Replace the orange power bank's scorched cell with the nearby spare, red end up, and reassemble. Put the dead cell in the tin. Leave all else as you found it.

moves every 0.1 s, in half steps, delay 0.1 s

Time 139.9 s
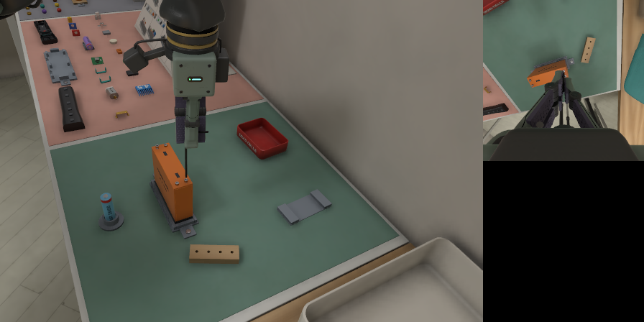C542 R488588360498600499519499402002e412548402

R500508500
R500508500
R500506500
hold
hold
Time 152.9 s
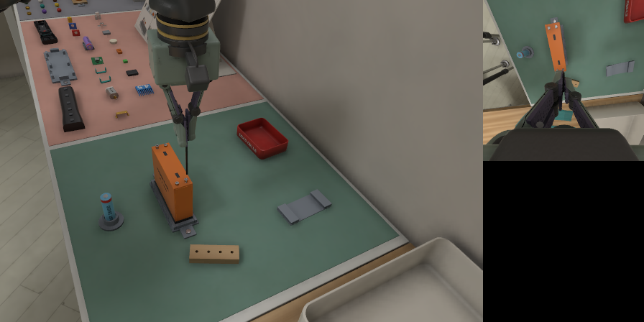C542 R486585361500600500598500522002e408546402

R506500499500614500500e505498497
R505500497500614500500e505496497
R505500496500618500500e506502499
R505500496500616500500e506504499
R504500494500610500500e504500498
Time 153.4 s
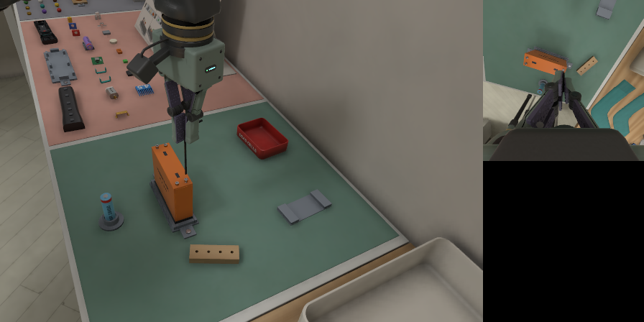C542 R487585361500600500565500424002e410546402

R501500497500568500500
hold
R500500500
R500500500500500500500
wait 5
R500504500
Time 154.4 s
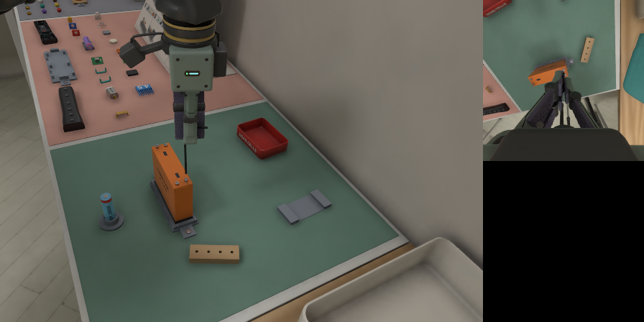C542 R488585360500600500518500402002e410546401

R500510500
R500514500
R500514500
R500512500
R500512500
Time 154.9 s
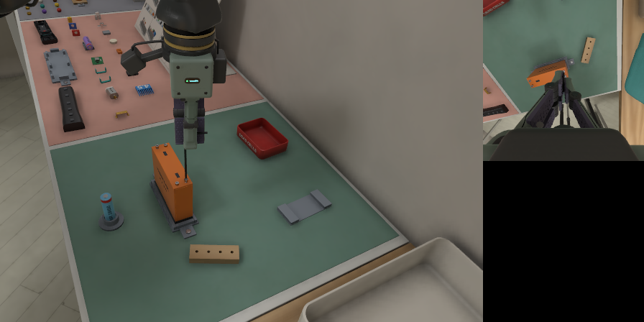C542 R488588360500600500518500402002e410547402

hold
hold
hold
R500502500500488500500
R501502502500472500500
R499502503500436500500
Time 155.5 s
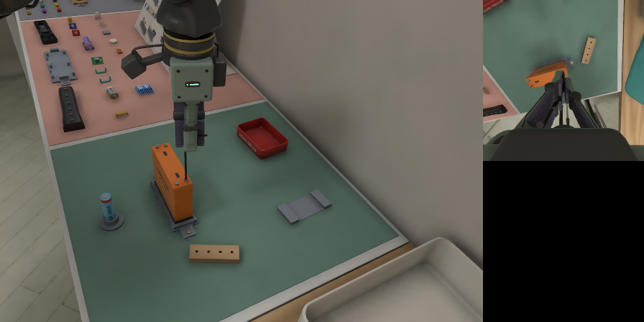C542 R488589360500600500521500402002e410548402

R498502505500402500500e481462493
R496502506500386500500
R495502504500384500500e479466493
R495502503500382500500e488492499
R494502501500384500500e489496501
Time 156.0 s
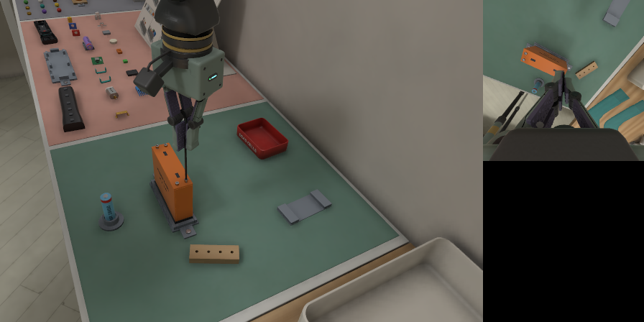C542 R487589361500600499588500452002e406539400

R494502501500382500500e490500503
R493502499500382500500e494508505
R494502496500382500500e495502503
R496502495500384500500e496500502
R496502495500384500500e497496499
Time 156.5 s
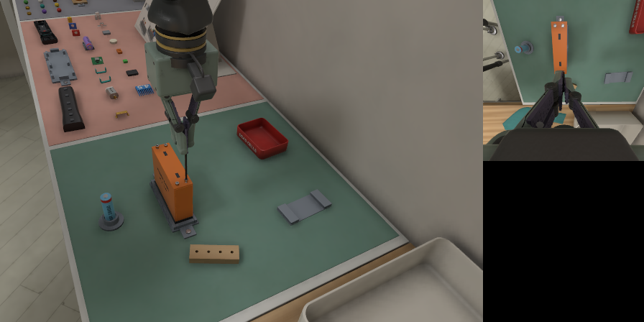C542 R485589361500600500584500555002e404539401

R497502495500382500500e501506502
R499502494500382500500e502502499
R501502493500384500500e504504500
R501502493500382500500e504496498
R504502494500382500500e506500499
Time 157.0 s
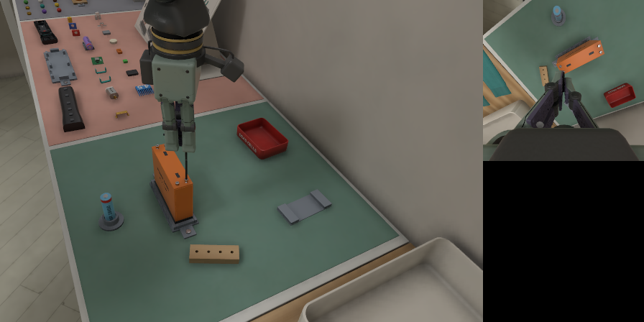C542 R484589359500600500491500600002e404539400

R505502496500384500500e508502498
R506502495500382500500e508502498
R507502497500380500500e508500498
R508502498500384500500e507496497
R507502501500386500500e509508500
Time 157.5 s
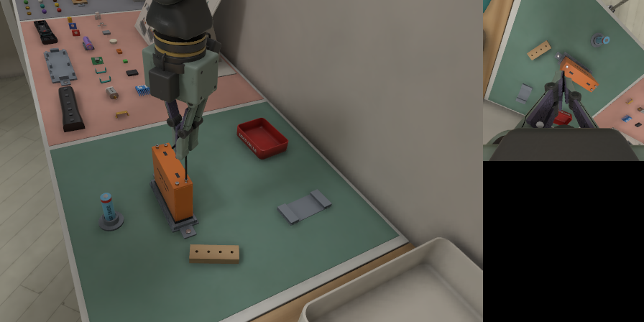C542 R485589358500600500407500537002e406539400

R507502501502382499500e506502499
R508502503502382499500
R506502504500392500500
R504502503500432500500
R501502502500474500500
